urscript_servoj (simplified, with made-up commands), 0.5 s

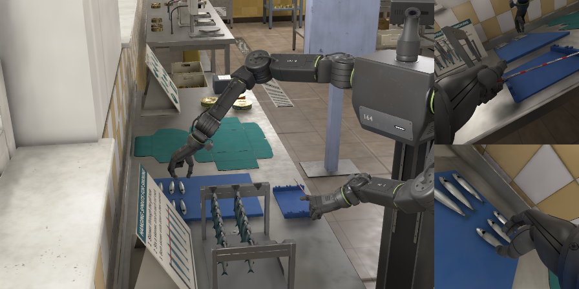R joints 91 68 -124 82 53 -35 71, 548 -499 59, 0 0 -100, 88 -47 0, 29, tips 13 18 104, 20 60 105, 5 60 105, -8 34 56, -17 33 50. L joints 62 24 -119 117 -13 -51 113, 326 -89 9, -2 -44 -90, -83 51 -23, 0, tips 45 -84 66, 19 -40 48, 4 -38 46, -10 -38 47, -25 -38 46. Torso joints 826. Base. Camera 1448 952 890, -54 -75 -39, -80 59 -2
right: servoj([1.5864, 1.1927, -2.1620, 1.4315, 0.9247, -0.6083, 1.2362])
right: rq_move(163)
right: set_thumb([0.013, 0.018, 0.104])
right: set_index([0.020, 0.060, 0.105])
right: set_middle([0.005, 0.060, 0.105])
right: set_ring([-0.008, 0.034, 0.056])
right: set_little([-0.017, 0.033, 0.050])
left: servoj([1.0744, 0.4138, -2.0720, 2.0488, -0.2344, -0.8819, 1.9781])
left: rq_move(255)
left: set_thumb([0.045, -0.084, 0.066])
left: set_index([0.019, -0.040, 0.048])
left: set_middle([0.004, -0.038, 0.046])
left: set_ring([-0.010, -0.038, 0.047])
left: set_little([-0.025, -0.038, 0.046])
set_torso([0.826])
set_base([0.000, 0.000, 0.0000])

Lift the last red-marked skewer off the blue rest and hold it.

right: servoj([1.5850, 1.1914, -2.1622, 1.4296, 0.9242, -0.6070, 1.2370])
right: set_index([0.020, 0.059, 0.105])
right: set_ring([-0.008, 0.033, 0.056])
right: set_little([-0.018, 0.033, 0.050])
left: servoj([0.7883, 0.5602, -1.8436, 1.9518, -0.9522, -0.5429, 2.3283])
left: set_index([0.019, -0.041, 0.047])
left: set_middle([0.004, -0.040, 0.044])
left: set_ring([-0.011, -0.039, 0.045])
left: set_little([-0.025, -0.038, 0.044])
set_base([0.000, 0.000, 0.0005])
